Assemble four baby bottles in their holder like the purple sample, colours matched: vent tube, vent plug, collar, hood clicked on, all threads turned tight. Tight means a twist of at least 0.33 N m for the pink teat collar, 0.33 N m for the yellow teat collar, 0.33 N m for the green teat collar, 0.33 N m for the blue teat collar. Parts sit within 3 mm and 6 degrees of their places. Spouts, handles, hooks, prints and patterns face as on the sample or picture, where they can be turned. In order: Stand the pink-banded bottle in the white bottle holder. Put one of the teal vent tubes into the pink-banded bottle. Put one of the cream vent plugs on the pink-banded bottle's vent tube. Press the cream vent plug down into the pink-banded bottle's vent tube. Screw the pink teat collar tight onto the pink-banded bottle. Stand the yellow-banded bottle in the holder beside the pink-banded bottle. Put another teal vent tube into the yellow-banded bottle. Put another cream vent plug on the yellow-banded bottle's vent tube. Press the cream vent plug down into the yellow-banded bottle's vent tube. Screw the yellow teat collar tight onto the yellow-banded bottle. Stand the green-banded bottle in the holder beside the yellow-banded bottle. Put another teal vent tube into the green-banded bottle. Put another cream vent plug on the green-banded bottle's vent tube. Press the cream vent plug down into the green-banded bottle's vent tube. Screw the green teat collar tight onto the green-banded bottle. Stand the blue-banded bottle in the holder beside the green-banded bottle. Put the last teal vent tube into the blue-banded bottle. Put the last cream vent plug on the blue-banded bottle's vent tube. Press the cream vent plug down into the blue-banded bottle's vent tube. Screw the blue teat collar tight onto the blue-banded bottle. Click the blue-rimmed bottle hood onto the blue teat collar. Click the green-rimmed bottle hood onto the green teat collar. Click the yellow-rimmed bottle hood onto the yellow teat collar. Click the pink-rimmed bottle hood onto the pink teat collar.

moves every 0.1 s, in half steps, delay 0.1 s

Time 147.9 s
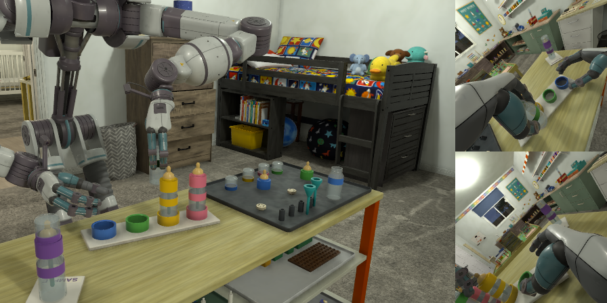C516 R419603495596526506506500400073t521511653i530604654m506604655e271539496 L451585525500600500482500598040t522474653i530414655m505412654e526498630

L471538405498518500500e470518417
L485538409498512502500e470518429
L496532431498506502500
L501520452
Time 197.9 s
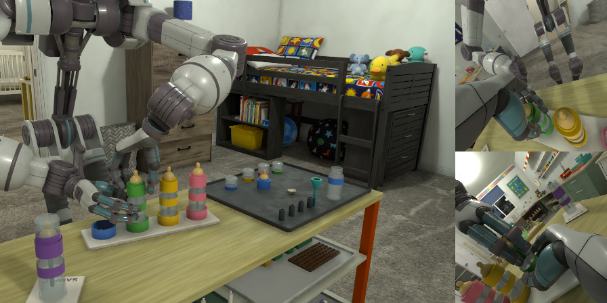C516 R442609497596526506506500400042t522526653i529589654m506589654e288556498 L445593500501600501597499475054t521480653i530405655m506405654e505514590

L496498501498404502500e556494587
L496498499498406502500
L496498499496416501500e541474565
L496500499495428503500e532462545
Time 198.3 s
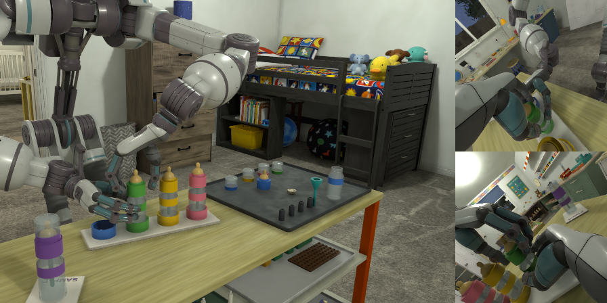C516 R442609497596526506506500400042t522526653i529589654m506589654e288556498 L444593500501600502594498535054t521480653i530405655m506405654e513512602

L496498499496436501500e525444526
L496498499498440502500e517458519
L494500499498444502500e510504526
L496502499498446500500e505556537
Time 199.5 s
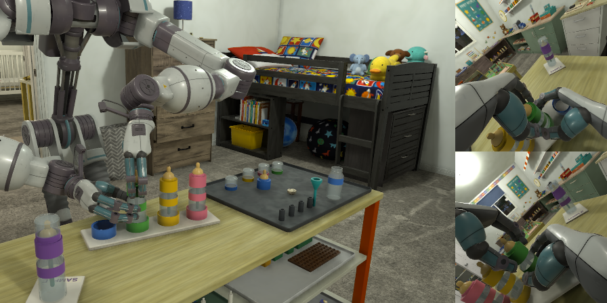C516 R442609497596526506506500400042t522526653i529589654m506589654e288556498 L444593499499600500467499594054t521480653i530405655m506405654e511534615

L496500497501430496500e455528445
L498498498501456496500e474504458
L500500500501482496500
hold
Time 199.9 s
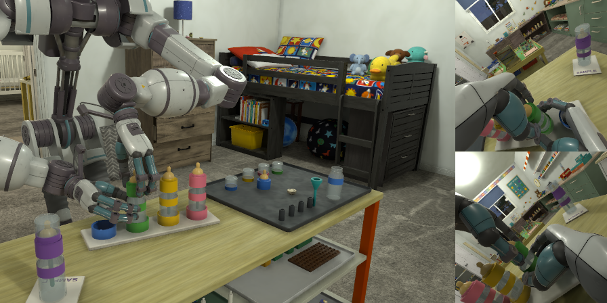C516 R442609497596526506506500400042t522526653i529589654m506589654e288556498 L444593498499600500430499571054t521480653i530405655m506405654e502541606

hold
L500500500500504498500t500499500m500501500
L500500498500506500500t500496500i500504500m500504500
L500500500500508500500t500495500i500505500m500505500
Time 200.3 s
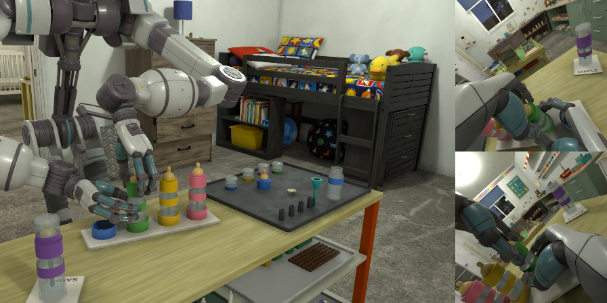C516 R442609497596526506506500400042t522526653i529589654m506589654e288556498 L444593498500600500431500573052t521479653i530406655m506406654e502541605

L500500500500510500500t500495500i500505500m500505500
L498500500500512500500t500496500i500505500m500505500
L500500500500514500500t500496500i500505500m500505500
L500500502500528500500t500501500i500505500m500500499e522480517
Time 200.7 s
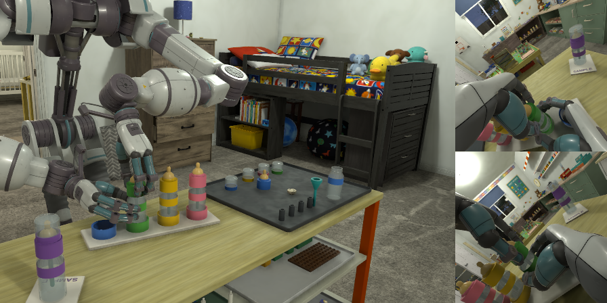C516 R442609497596526506506500400042t522526653i529589654m506589654e288556498 L444593498500600500437500577043t521475653i530411655m506411655e503540606

L500500502500544500500t500493499m500502499
L499502504500566502500t501479495i500511497m500506498e542458543
L499502504500584502500t502466490i500519494m500511497
L501500504500592502500t503465489i500522493m501512496
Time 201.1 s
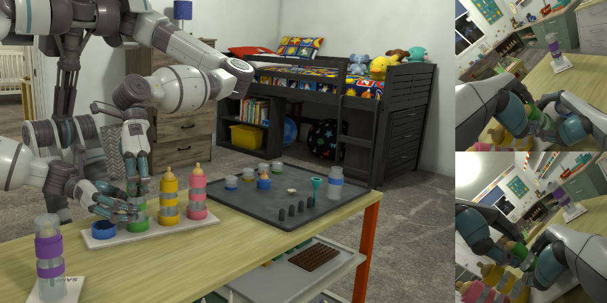C516 R442609497596526506506500400042t522526653i529589654m506589654e288557498 L443593499501600500478500598039t522472653i530414654m505412654e511531614

Rt501536489i500477494 L501498504499590504500t503465489i499523493m501514496e539430526
L502498502499582504500
L502500502499572504500
L502498502501566504500t502466489e513428480
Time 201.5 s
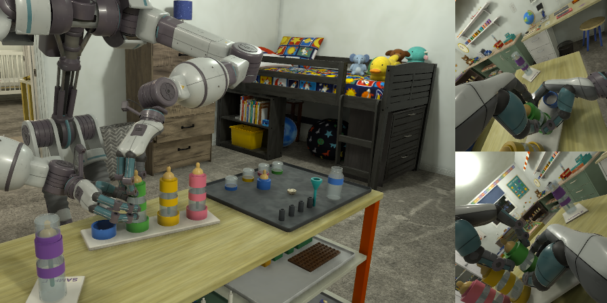C516 R442609497596526506506500400042t521526653i529589654m506589654e288557498 L443593500501600500538500593038t522472653i529414654m505412654e518517616

L504498501502562502500
L504498499500560502500
L502498500500560502500
L502498500502564502500e483538481
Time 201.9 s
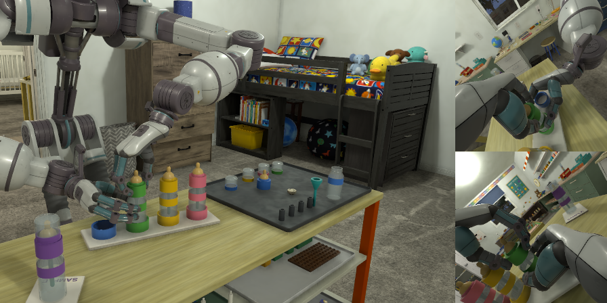C516 R442609497596526506506500400042t521526653i529589654m506590654e288557498 L444594500501600499574500567038t522471653i529414654m505412654e518510611

L502498500502570502500
L502500500502574502500
L502498498502574500500
L502498498502570500500
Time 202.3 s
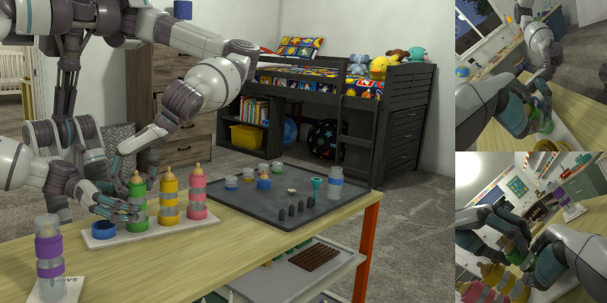C516 R442609497596526506506500400042t521526653i529589654m506590654e288557498 L444594500500600499596500528038t522471653i529414654m505412654e514517607

L502498500502566500500
L502498500502564500500e464498442
L500498498502562500500
L500498498502562498500
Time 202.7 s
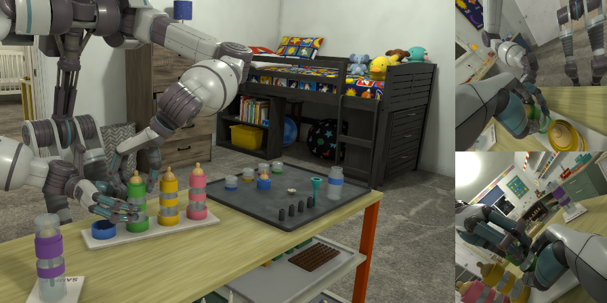C516 R442609497596526506506500400042t521526653i529589654m506590654e288557498 L445594500500600499598500481038t522471653i529414654m505412654e507520596

L500500498500564498500e460486440
L500498498500564500500t500466489
L502498498502562500500
L502498498502562498500e459482448
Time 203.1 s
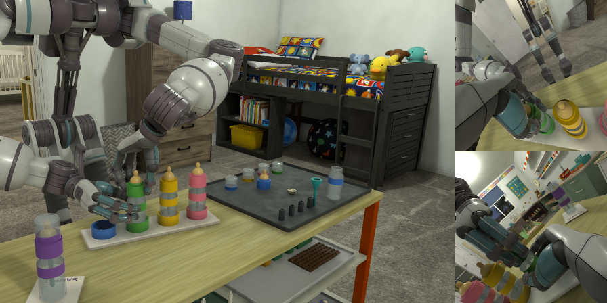C516 R442609497596526505505500400042t521526653i529589654m506589654e288557498 L445594500499600499577500436038t525471653i529414654m505413654e497518582

L502498498502564498500
R500500500500500500500 L500500500500500500500t494466489i501523493
hold
Lt491466489
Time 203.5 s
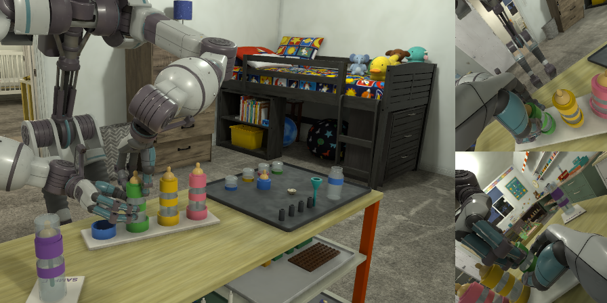C516 R442609497597526503504500400042t522525653i529588654m506589654e288557499 L445594500499600499569500428037t526471653i529414654m505414654e494516578

hold
hold
Rt502535490i500479494m500489497 Lt497468490i500522493m502512496
Rt500518497i500490498m500495499 Lt496484497i500511498m501506499
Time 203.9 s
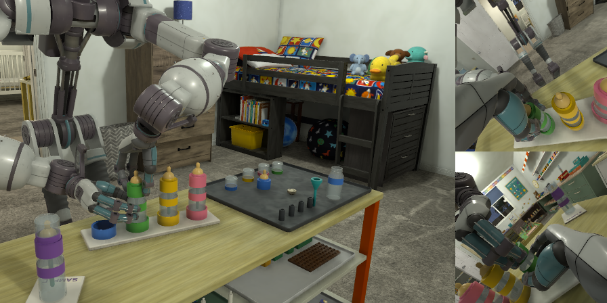C516 R442609497596526504504500400042t522525653i529588654m506589654e288557499 L445594500499600499570500429038t525471653i530414654m505413654e495517580

Rt499500500i500500501m501500500 Lt500501500i499500500m499500500
Rt500499500i500501500m500501500 L500500500500500500500i500499500m499500500
Rm500501500 Li500499500m500499500
Ri500500499m500501500 L500500500500500500500t499500500
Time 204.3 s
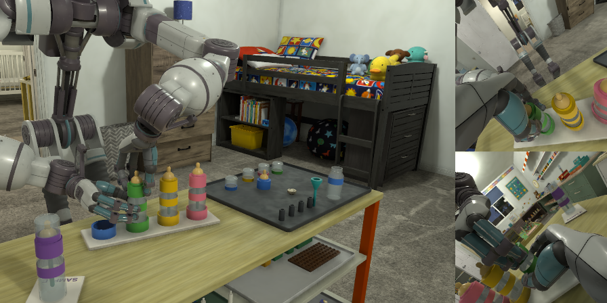C516 R442609497596526504504500400047t522523654i529590654m506590654e288557499 L445594500499600499570500429042t527474653i530412655m504412655e495517580

Rt500499500i500501500m500501500 L500498500t499501500i500499500m500498500
Rt500495499i500505500m500505500 L500482500502500500500t498505500i500495500m500494500e503484496
R496498499t499492499i500510500m500510500 L500462500502500498500t496509500i500490500m501490500
R480494499t499491499i500512500m500512500 L500434498t496510500i500489500m501489500
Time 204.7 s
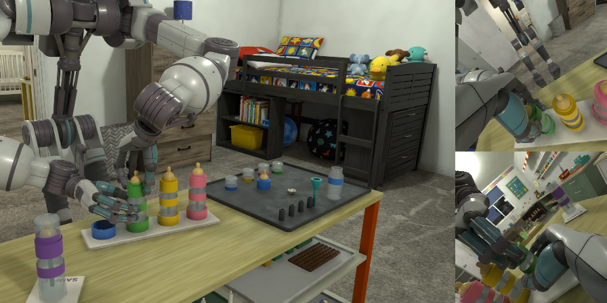C516 R442609497596526505505500400056t522519653i529595654m506595654e288557498 L446590500500600500570500429051t525478653i530407655m505406655e496514579

R460492498t500492500i500511500m500511500 L506418503500498500500t497509500i500491500m501492500e519460507
R433486490i500505500m500505500 L529414512500488500500t499505500e537454526
R410482483m500501500 L553426526502478500500t499502500e550462548
R397484473500498500500 L566448530502468500500e554478562
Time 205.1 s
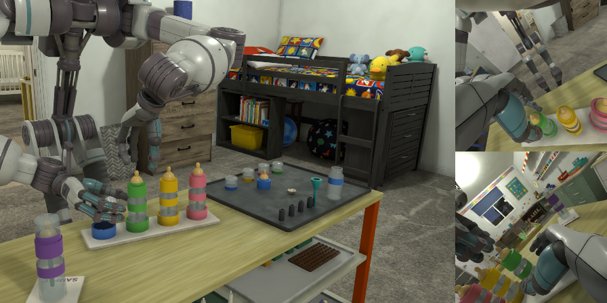C516 R431607496596526504505500400073t521511653i529605654m506605654e282551498 L449575501501600500574499433068t522486653i530398655m506398655e500508582

R396488465t500501500 L566468530500464500500e551488568
R399492461t500501500 L565484528500462502500e546496569
R406492464 L565490528500462502500e542498571
R425494473 L565498528502462500500e538500570
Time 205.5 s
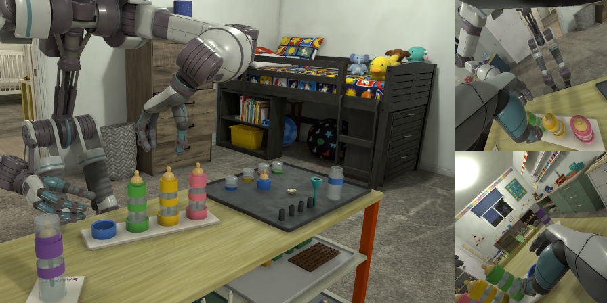C516 R407604488596526505506500400072t522512653i529605654m506604654e265528495 L465568508500600500591500458068t521486653i530398655m506398655e513504600

R450496481 L564500530500462500500e536500570
R475500490500498500500 L564504530500462500500e534502572
L565504528500462500500e530502571
L563508527500462500500e526502571
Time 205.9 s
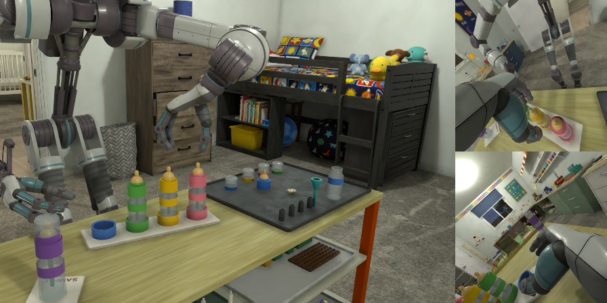C516 R400603485596526506507500400072t522512653i529605654m506604654e262522495 L477568514500600500598500482068t521486653i530398655m506398655e519504611

R502500500 L565510528500462500500e524502572
L562510529500462500500e522502572
L562512529500462500500e518504569
L562512529498464500500e516502569
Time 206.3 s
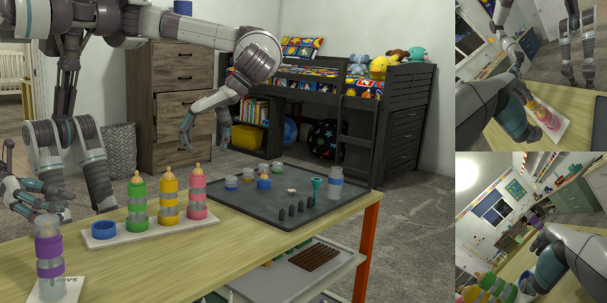C516 R400603485596526506507500400072t522512653i529605654m506604654e262522495 L492570521500600501599500514068t521486653i530398655m506398655e525505629

L563512527498464500500e514500567
L562514529500462500500e513502567
L563514527500462500500e509500564
L563512527500462500500e507498564
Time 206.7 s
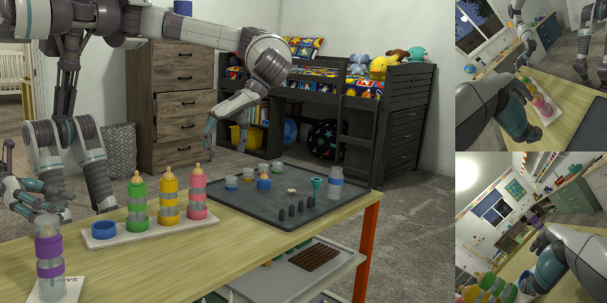C516 R400603485596526506507500400072t522512653i529605654m506604654e262522495 L504573526500600500593500537068t521486653i530398655m506398655e527505640

L562512529500462500500e505498561
L564514530500462500500e503502561
L565512528498462500500e503496559
L562514529498462500500
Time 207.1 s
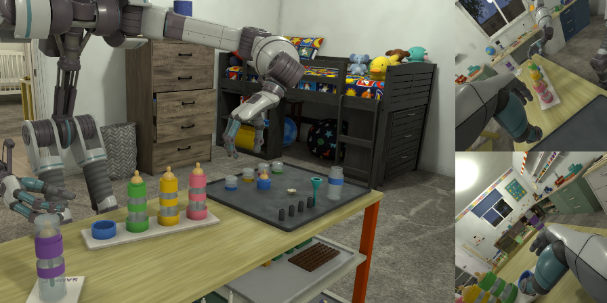C516 R400603485596526506507500400072t522512653i529605654m506604654e262522495 L519576533500600500577500564068t521486653i530398655m506398655e528504656

L562512529500462498500
L563508527500462498500
L563510527498462500500
L563512527498464500500e498490544
